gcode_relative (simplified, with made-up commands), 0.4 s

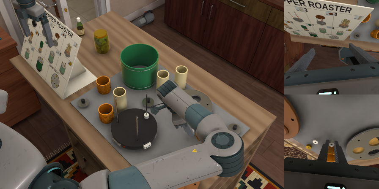R 625 -356 54, 20 -36 -91, 87 49 0, 20. L 543 359 298, 0 0 -100, 0 -100 0, 128. Base. Camera -57 -558 1056, 56 36 -75, 54 -84 -1

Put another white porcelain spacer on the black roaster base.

T1 G91 G1 X-30.1 Y32.5 Z88.2 A0.2 B-0.2 C-2.5 S16.7
T2 G91 G1 X-0.1 Y-0.3 Z0.1
